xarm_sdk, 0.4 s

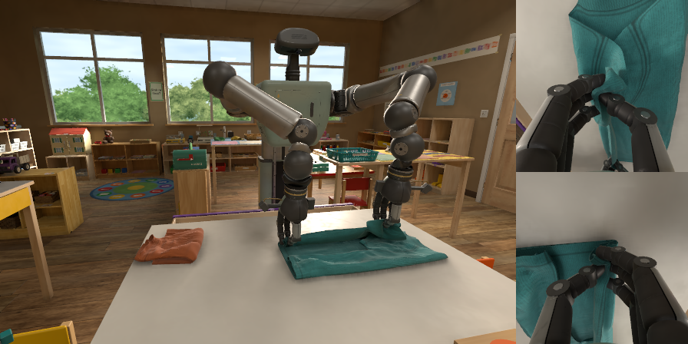R 533 -146 810, -17 -1 -99, -98 -3 17, 0, tips 0 -5 143, 23 2 144, 0 12 148, -23 2 144. L 559 138 852, -18 0 -98, 95 -27 -17, 0, tips 0 4 143, 23 -2 144, 0 -13 148, -23 -3 144. Base. Camera 1166 -356 1167, -96 18 -23, 18 98 0
right.set_servo_cartesian([533.1, -146.1, 809.7, 170.2, -0.2, -88.0])
right.set_gripper_position(0)
right.move_thumb(0.0, -5.0, 142.9)
right.move_index(23.0, 1.8, 143.9)
right.move_middle(0.0, 12.4, 147.8)
right.move_ring(-23.0, 2.2, 144.0)
left.set_servo_cartesian([559.2, 138.2, 851.8, -170.1, 2.6, 74.3])
left.set_gripper_position(0)
left.move_thumb(0.0, 4.2, 142.6)
left.move_index(23.0, -2.5, 144.3)
left.move_middle(0.0, -13.1, 147.6)
left.move_ring(-23.0, -2.8, 144.1)
base.move(0.0, 0.0, 0.0)

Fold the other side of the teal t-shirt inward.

right.set_servo_cartesian([533.6, -146.1, 810.2, 170.2, -0.2, -88.0])
right.set_gripper_position(1)
right.move_thumb(0.0, 2.4, 139.6)
right.move_index(23.0, 2.3, 143.5)
right.move_middle(0.0, 2.0, 144.2)
right.move_ring(-23.0, 1.2, 143.6)
left.set_servo_cartesian([553.0, 138.8, 847.4, -169.9, 2.6, 74.3])
left.set_gripper_position(1)
left.move_thumb(0.0, -2.9, 139.1)
left.move_index(23.0, -2.1, 144.3)
left.move_middle(0.0, -2.0, 143.5)
left.move_ring(-23.0, -1.6, 143.6)
base.move(0.1, 0.0, 0.0)
